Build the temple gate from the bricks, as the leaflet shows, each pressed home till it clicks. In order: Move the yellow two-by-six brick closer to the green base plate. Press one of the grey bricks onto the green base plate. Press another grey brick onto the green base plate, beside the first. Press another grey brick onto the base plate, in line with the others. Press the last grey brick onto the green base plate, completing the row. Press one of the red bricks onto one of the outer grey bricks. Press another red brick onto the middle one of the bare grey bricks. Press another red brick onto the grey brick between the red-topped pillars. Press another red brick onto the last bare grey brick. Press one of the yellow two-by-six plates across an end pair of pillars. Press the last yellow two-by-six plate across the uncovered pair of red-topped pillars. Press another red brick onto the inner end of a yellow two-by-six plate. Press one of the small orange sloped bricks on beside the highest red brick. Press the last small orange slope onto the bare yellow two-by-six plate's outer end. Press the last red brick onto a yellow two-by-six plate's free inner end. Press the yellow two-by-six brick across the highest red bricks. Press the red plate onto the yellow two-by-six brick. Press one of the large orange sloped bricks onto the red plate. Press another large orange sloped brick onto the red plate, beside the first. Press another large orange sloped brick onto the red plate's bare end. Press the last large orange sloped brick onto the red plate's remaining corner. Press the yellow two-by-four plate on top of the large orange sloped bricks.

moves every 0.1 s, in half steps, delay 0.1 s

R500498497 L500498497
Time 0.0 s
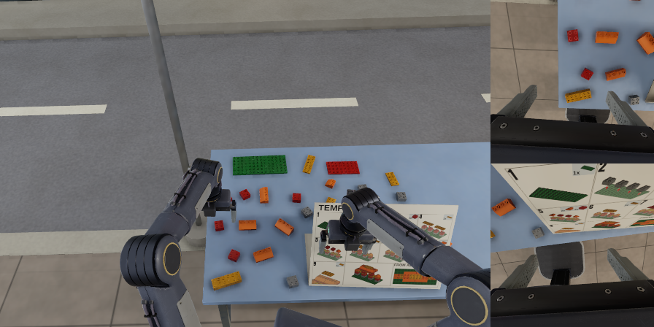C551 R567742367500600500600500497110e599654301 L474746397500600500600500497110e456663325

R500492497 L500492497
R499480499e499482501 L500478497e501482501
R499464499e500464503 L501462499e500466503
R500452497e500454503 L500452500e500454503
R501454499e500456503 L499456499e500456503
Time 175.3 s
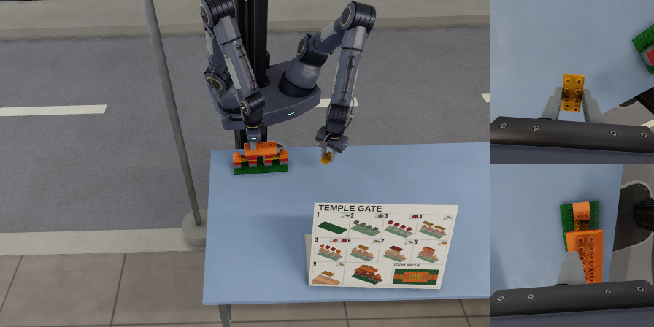C551 R505766488500600500492500600000e479641521 L578777483500600500423500563031e592658532

R511492450500500500540 L452480510500518500500
R517490420500500500540e516518457 L424470514500526500500
R521492405500500500540 L408466515500532500500
R524496393500500500540 L399462517500536500500
R525500389500498500527 L394462519500538500500
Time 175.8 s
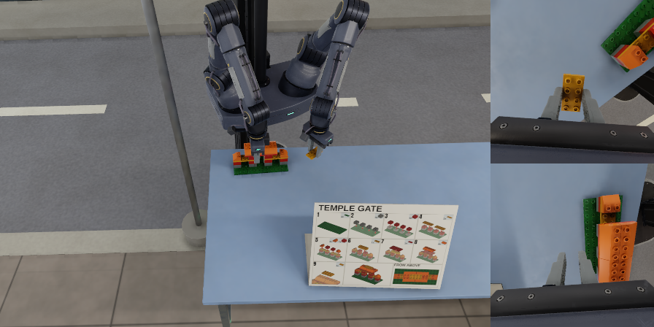C551 R509765470500600500493500600026e482644514 L562770486500600500437500578031e587655534

R524504393 L397466519500538500500
R523506400 L397470519501538501500
R520506415 L394476519501538501500
R517504436 L392486519500536500500
R509502467 L393496520499536501500
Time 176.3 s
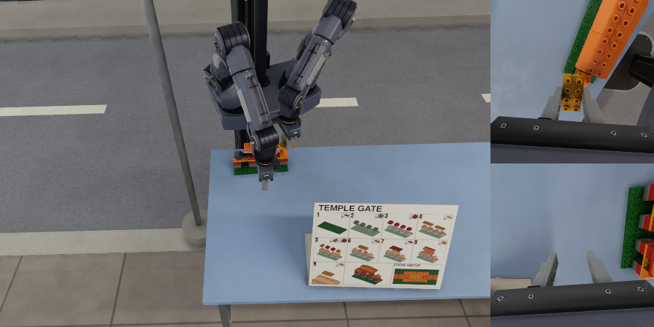C551 R515766444500600501492499600046e490655499 L535763490500600500467500594031e576653535

R503500491 L400504518499534501500
L417510515500528500500
L437514512500522500500
L465510508500514503500
R501498501
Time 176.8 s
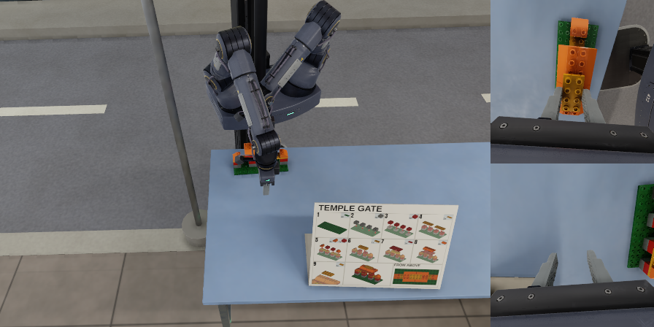C551 R515766441500600501492499600046e492657496 L513765494501600500492500600031e563657530

L500498503500500500500
hold
L501500501
L501500501
hold
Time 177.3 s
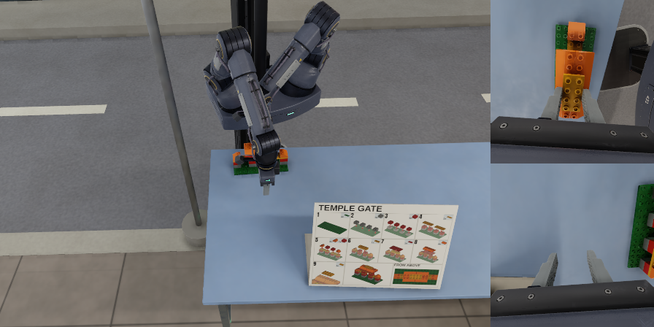C551 R515766441500600500492500600046e492657496 L512765494500600500493500600031e562657529

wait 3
L500502503
L500506503
L502510504
L503514503
L501518501
L501522501
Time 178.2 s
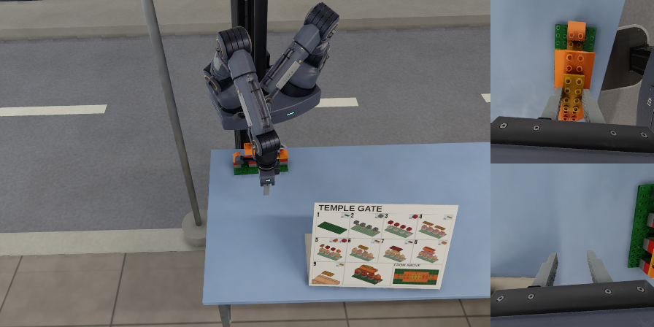C551 R515766441500600500492500600046e492657496 L512767494500600500493500600031e562658528

R501498501 L500526503
L500528503
L500512503
L501502501
R500498503 L501500501
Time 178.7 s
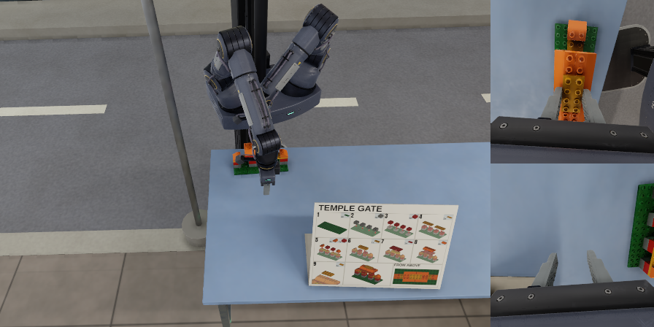C551 R516766441500600500492500600046e492657496 L512769494500600500493500600031e561659528

hold
hold
L500500503
L500500503500500500515
hold
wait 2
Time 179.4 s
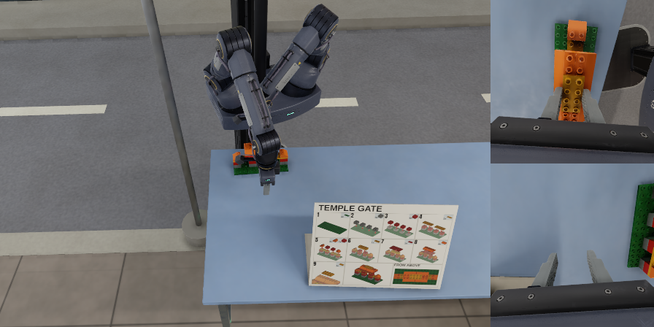C551 R516766441500600500492500600046e492657496 L512769494500600500493500600031e561659528

hold
hold
L501494501
L504474504
L510452507
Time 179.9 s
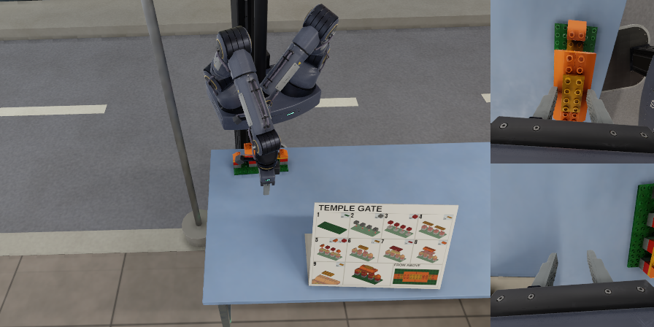C551 R516766441500600501492499600046e492657496 L513768494500600500493500600046e561659528

L529438519
L550436531
L568436542
L572446543
L565458539
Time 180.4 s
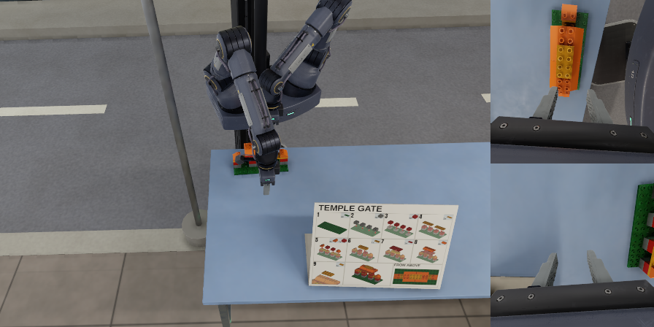C551 R516766441500600501492499600046e492657496 L524753501500600500493500600046e572650539

L546472530
L526484519
hold
hold
hold
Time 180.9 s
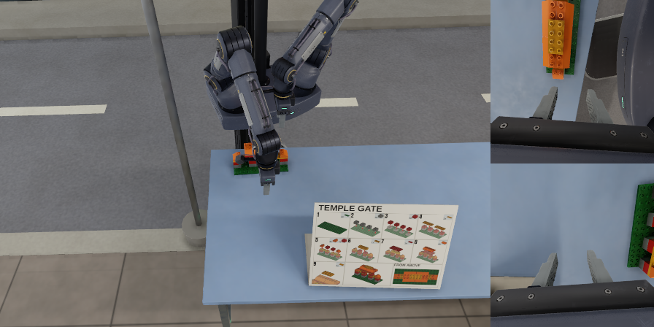C551 R516766441500600500492499600046e492657496 L532748506500600500493500600046e581645549

hold
hold
hold
hold
hold
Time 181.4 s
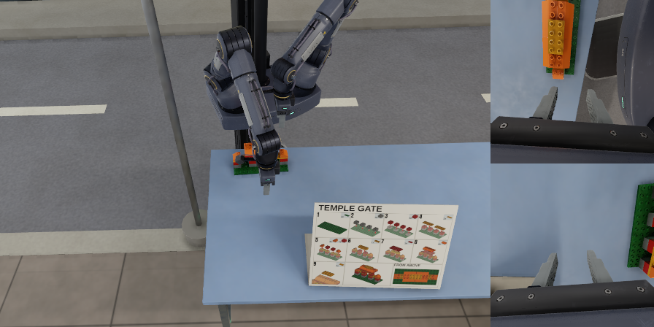C551 R516766441500600500492500600046e492657496 L532748506500600500493500600046e581645548

hold
hold
hold
hold
hold
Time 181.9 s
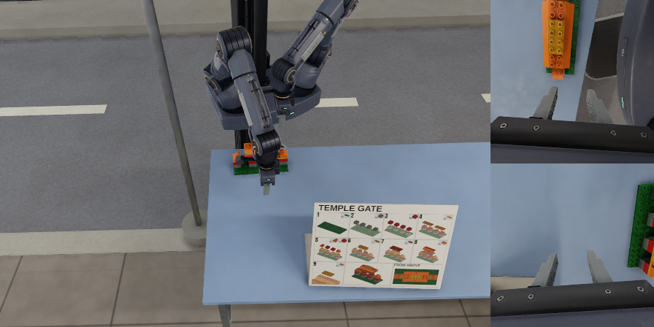C551 R516766441500600500492500600046e492657496 L532748506500600500493500600046e581645548

done
